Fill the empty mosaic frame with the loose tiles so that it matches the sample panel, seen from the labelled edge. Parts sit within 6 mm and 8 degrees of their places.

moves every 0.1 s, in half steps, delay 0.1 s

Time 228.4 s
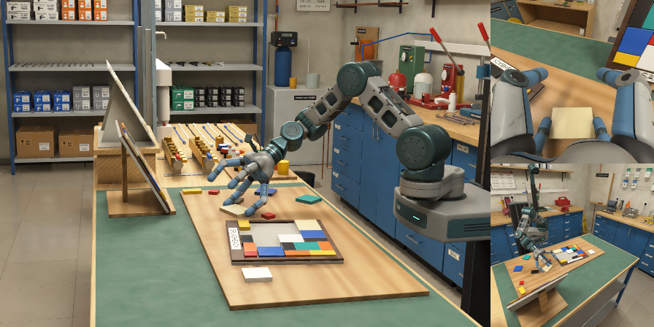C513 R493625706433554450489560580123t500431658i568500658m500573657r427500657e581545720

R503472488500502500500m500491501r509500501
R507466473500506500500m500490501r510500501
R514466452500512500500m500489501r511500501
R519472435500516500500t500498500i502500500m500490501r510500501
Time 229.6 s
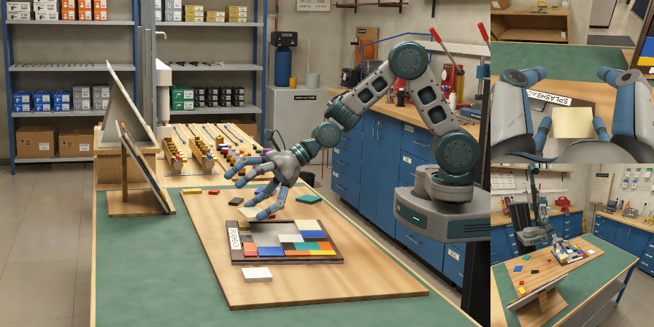C513 R504615665420554476517560578124t500429658i570500658m500573657r428500657e606529684

R526504414502522501500
R522504425502520501500t500499500
R517506442500516500500m500489501
R512508455500514500500
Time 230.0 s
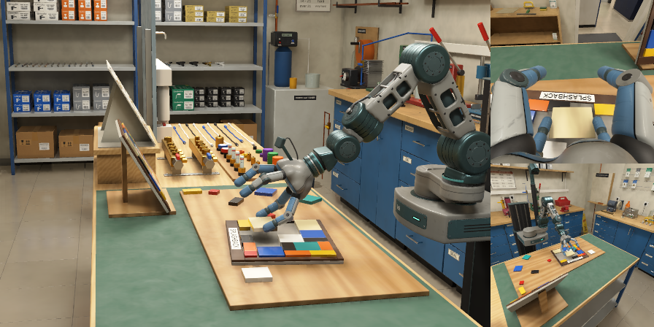C513 R510617648417554488528560575126t500428658i572500658m500573657r427500657e613530670

R508510471
R505512483502504501500r511500501
R502510494
R501506498
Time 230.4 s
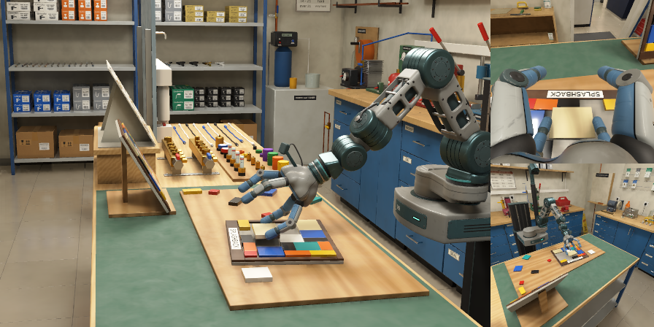C513 R511619642416554493532560574126t500428658i572500658m500572657r427500657e614533663

R500502500
hold
hold
R499504502
R501508502500502500500m500490502
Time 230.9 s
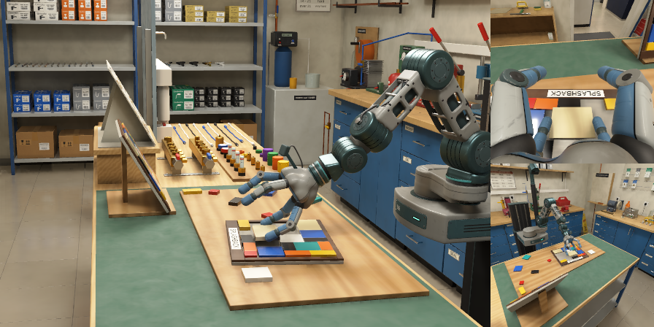C513 R511620642416554493532559574126t500428658i572500658m500572657r427500657e613533663

R501514502
R500518500
R498516499m500489501
R498510499t500493500i507500500m500496501r504500502
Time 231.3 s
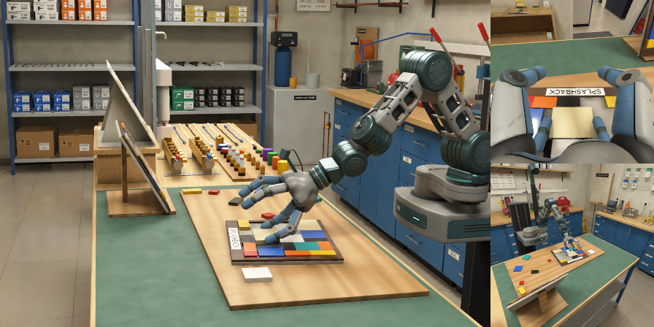C513 R511622643416554494533559573126t500428658i572500658m500573658r428500657e612535662

Rt500491500i510500500m500500502r499500502
R499496502498500499500m500502502r498500502
R498492506488500497500m500503501r497500501
R497490505478500496500t500501500i500500499m500501500r499500501
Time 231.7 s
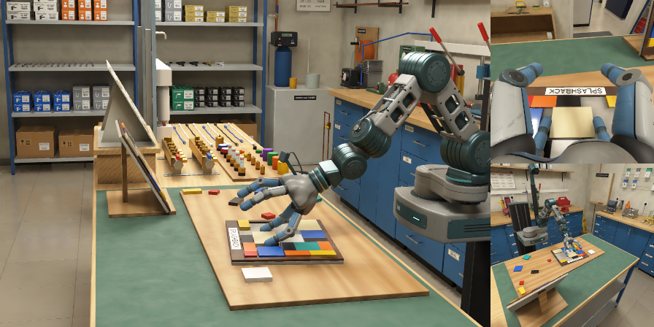C513 R511623642416554494533560573136t500420658i580500658m500575659r425500659e611535662

R498492483484500498500i499500500m500501499r497500499
R502496459494500500500t500501500m500501499r497500498
R504500460m500501499r497500498
R503500482m500501499
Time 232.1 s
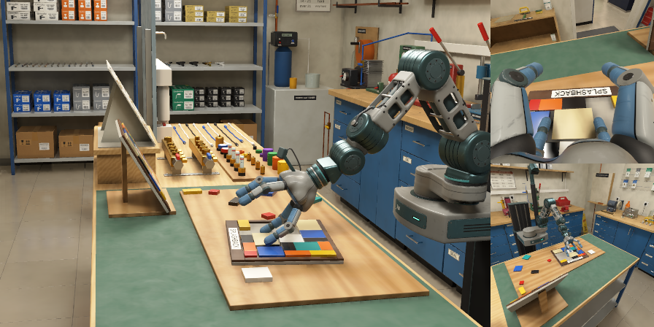C513 R511622639417554488534566567138t500420658i580500658m500577659r423500659e612534663

Rm500501499
R502500494m500501499r499500500
hold
hold
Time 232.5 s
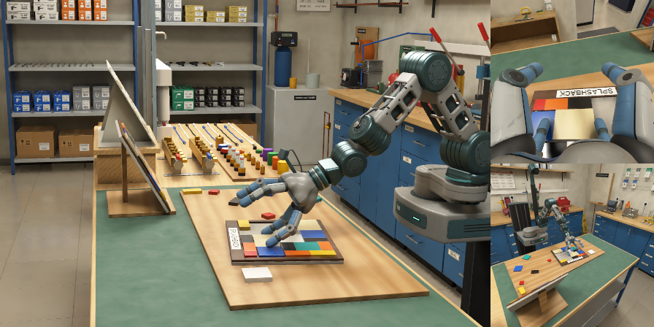C513 R511622637416554489533566567140t500420658i580500658m500579658r421500658e612535661

hold
R502486507
R499472518
R494468531499502498500
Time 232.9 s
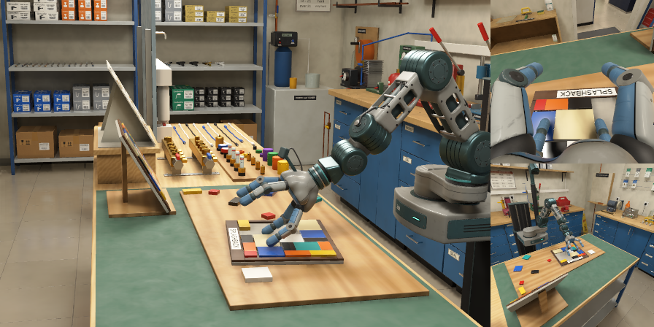C513 R511619638416553488533567567141t500420658i580500658m500580657r420500658e612534662

R488478540501504496500t500505500i495500500m500493500r506500500
R482488553501504496500t500511500i489500500m500487500r512500500
R479494567502506494500t500511500i489500500m500487500e491494529
R472498584502506494500t500511500i489500500m500487500r511500500e487498534
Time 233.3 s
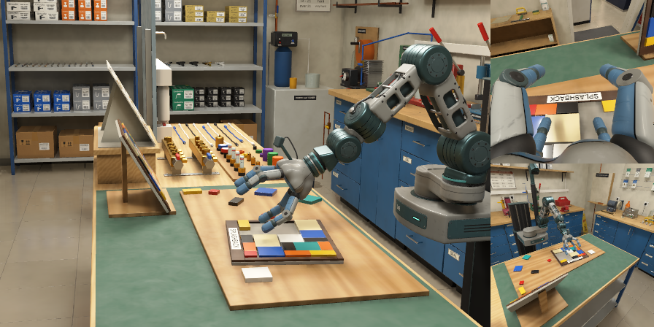C513 R508616647418556491537565566125t500427658i574500658m500572657r427500658e613531667

R470500591502506494500t500511500i489500500m500487500r511500500
R472502594502508494500t500511500i489500500m500487500r512500500
R472506594502508492500t500512500i489500500m500488500r512500500
R472506592502508492500t500512500i489500500m500488500r512500500
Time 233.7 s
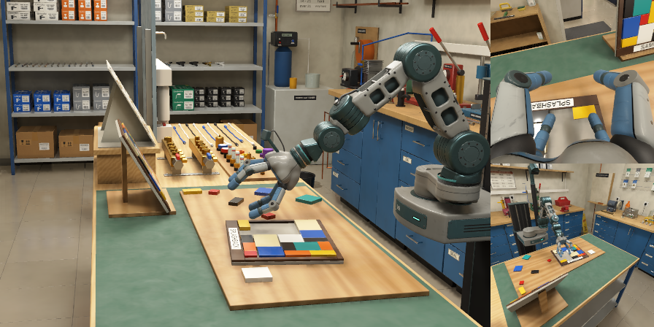C513 R502616667420560496543562565097t500441658i561500658m500557657r440500658e610530674

R472504592502508494500t500512500i488500500m500488500r512500500
R470504593502508494500t500512500i488500500m500488500r512500500
R470504593502506492500t500513500i488500500m500488500r512500500
R472504594502506492500t500511500i487500500m500490500r513500500
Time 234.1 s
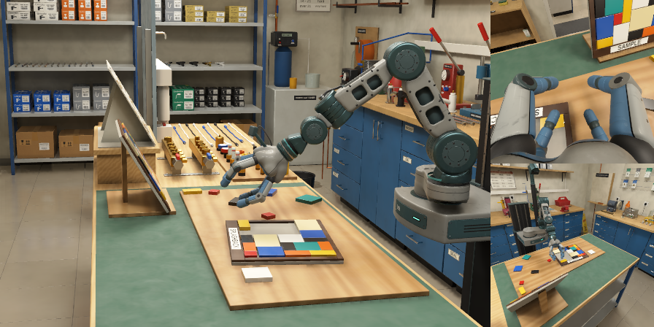C513 R496617687423564502550559563069t500456658i548500658m500544657r453500658e603530682

R473504594502508494500t500506500i489500500m500495500r506500500
R474504592502508494500t500503500i494500500m500497500r506500500
R472504592502508494500t500503499i497500499m500497499r504500499
R472506592502508492500t500501500m500499500r502500500e466516537
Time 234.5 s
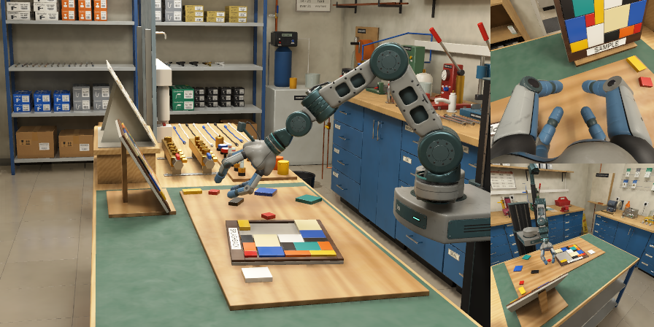C513 R490618708427568507556555561054t500464658i537500658m500537657r463500658e596531690

R472504592502508492500i499500500
R474504592502508494500t500499500
R472504594502508494500
R472506594500508494500
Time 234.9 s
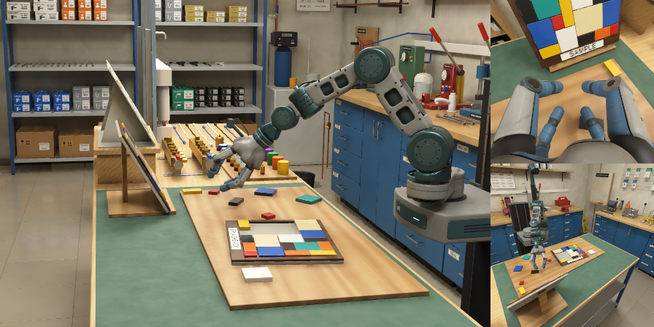C513 R485619728431571512563551558052t500465658i536500658m500536657r464500658e588534698

R472508592500508494500
R474512592502508494500
R475512589502508494500
R478512577500508494500
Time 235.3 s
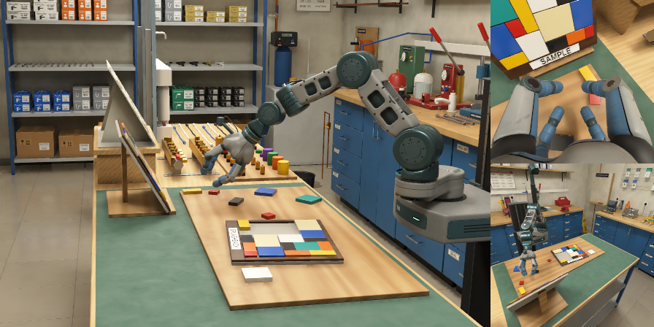C513 R479622748436575516569548554052t500464657i536500658m500536657r464500658e579538709

R484514560499506496500
R490514539501504498500
R496514522
R499510510e497512505
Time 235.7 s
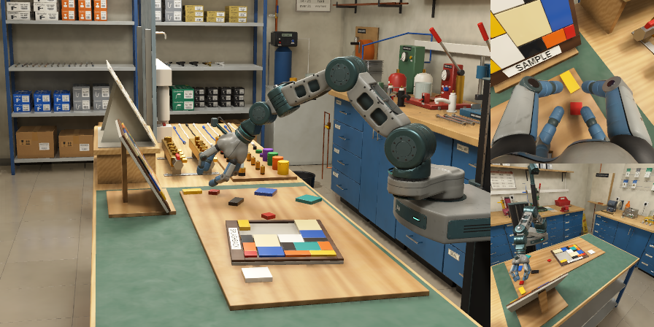C513 R476625760439577518573546552052t500464657i536500658m500536657r464500658e572541717

R501508502e502510499
hold
hold
hold
hold
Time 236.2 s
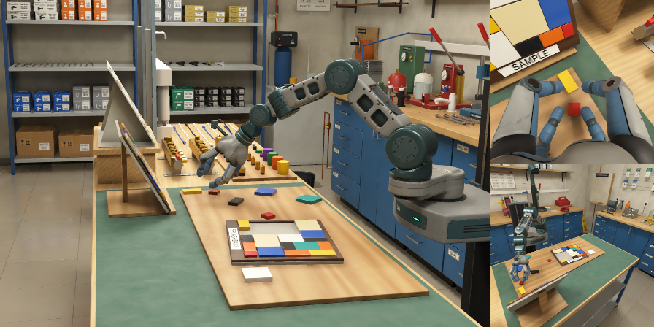C513 R476626761438577519572546552052t500464657i536500658m500536657r464500658e572543717

R501514504
R500528508500498500500
R500530506
R499522502
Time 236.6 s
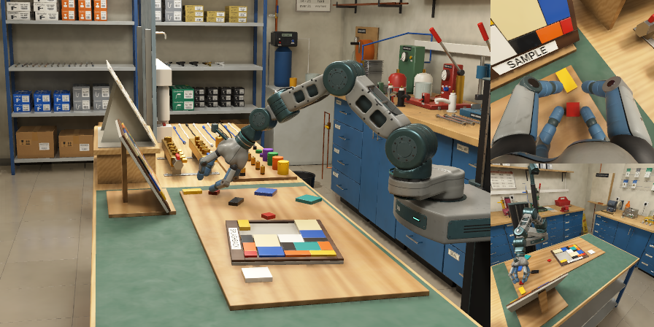C513 R476630762438577518572546552052t500464657i536500658m500536657r464500658e571544718

R502516501
R499512502t500505500i494500500m500495500r506500500
R499508502m500490500
R500510500i494500500m500496500r505500500
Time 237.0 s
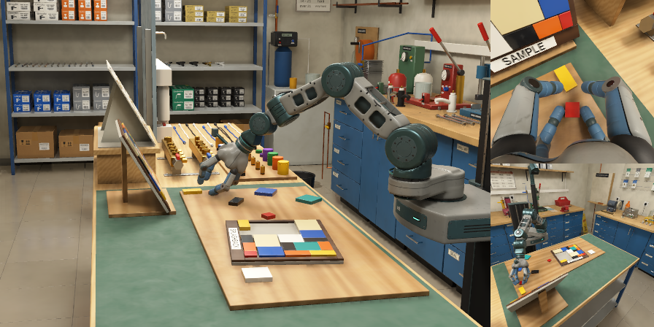C513 R476633762438576518572546552048t500467657i534500658m500533657r467500657e570546719

Rt500505500i494500500m500502500r499500500
Rt500501500i498500500m500498500r502500500
Rt500505498i492500497m500490497r509500497
R500506500501500498500t500510495i483500491m500480492r519500492
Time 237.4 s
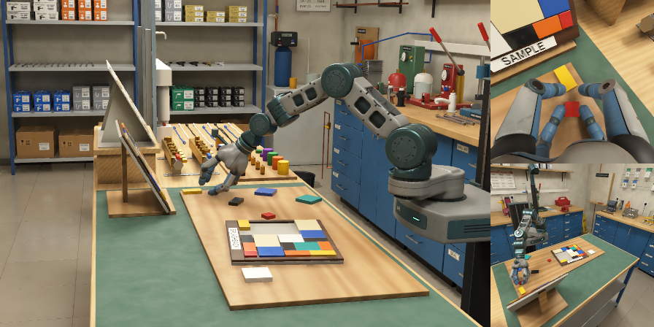C513 R476633762438576518572546552041t500471657i528500658m500531657r469500657e570546719

Rt500516492i474500486m500471486r528500486
Ri480500489
Rt500506497i490500494m500473487
R500502500t500500501i500500501m500475488r525500488
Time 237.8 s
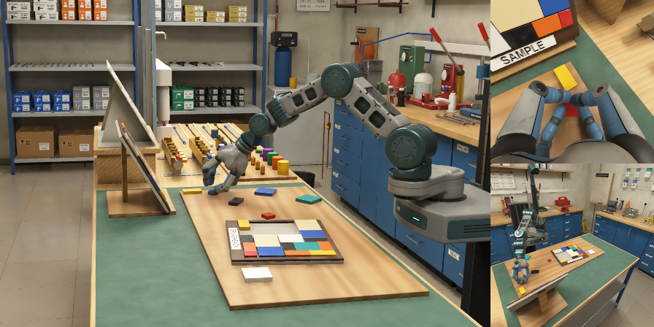C513 R476633762438577518572545553024t500486650i506500646m500529657r471500656e570546719

R500488500t500494503i508500505m500483493r517500493
R501472498500498500500t500489505i516500508m500492497r508500497
R505460487500494500500t500490504i515500507m500493498r506500498
R513460474500486500500t500498501i504500502m500485495r515500495
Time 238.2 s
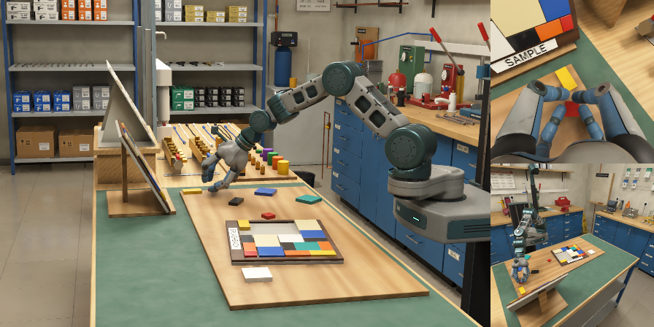C513 R476630761438577518572545553033t500478654i515500652m500530657r470500657e570545719

R519466457500478500500t500508496i489500494m500476489r524500489
R524476446500472500500
R530484433500466500500t500501500i499500499m500486494r514500494
R533492428500462500500t500494503i507500504m500488496r511500496
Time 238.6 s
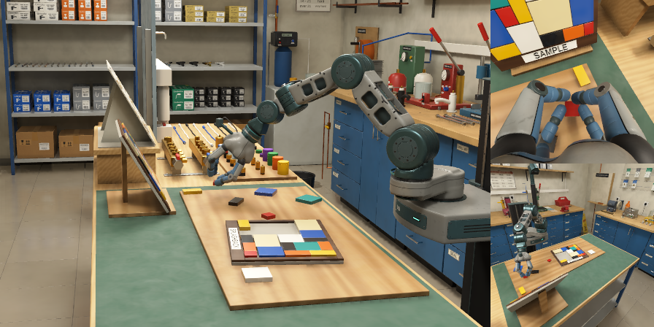C513 R481623751436577507561545565027t500483651i510500649m500529657r471500657e576540716

R534496424498462499500t500489506i518500509m500499501r501500501
R534500424498462499500i515500507r502500501
R534500424498460499500m500497500
R534500424498460499500r505500500e517498492
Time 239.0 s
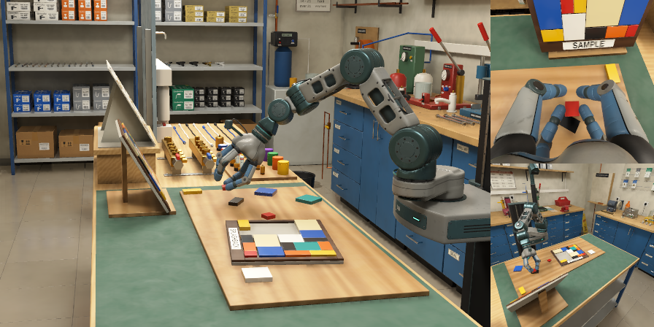C513 R488622734436576489541545579039t500473657i525500657m500531659r469500658e582536714

R534502424500460500500m500495499r505500499
R536502425501460498500t500498500i502500500m500496498r504500498
R534500424499460498500i502500500r504500498
R534500424498462499500
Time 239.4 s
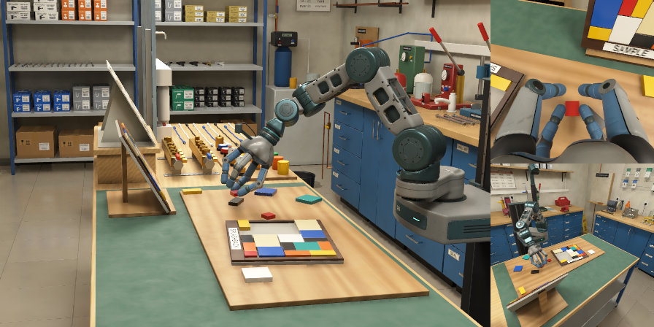C513 R496622717443577471516545588041t500471657i528500657m500531659r469500659e585535712

R535500422498462499500r505500498
R536500425498460499500m500495498
R536502427500460500500r505500497
R536500427500462500500r505500497
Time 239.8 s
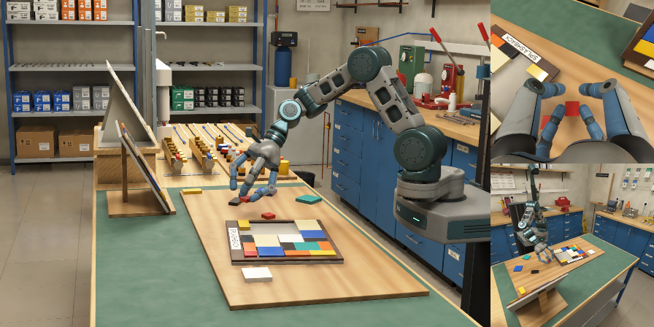C513 R504622700453576456490545589042t500470657i529500657m500531658r469500658e586534710

R536500425499462498500m500495498
R534500426499462498500r506500498e494510484
R534500426500460500500m500494498
R536500425500460500500
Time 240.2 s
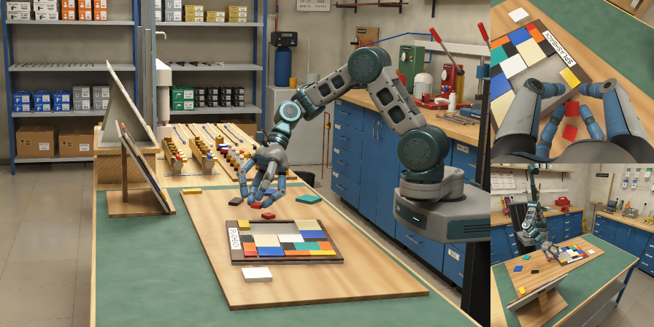C513 R511622684468577444465545582042t500470657i529500657m500531658r469500657e586534706

R536500427500462500500
R535500429500462500500r506500498
R536502427498462499500m500493497
R533504428499462498500r507500498
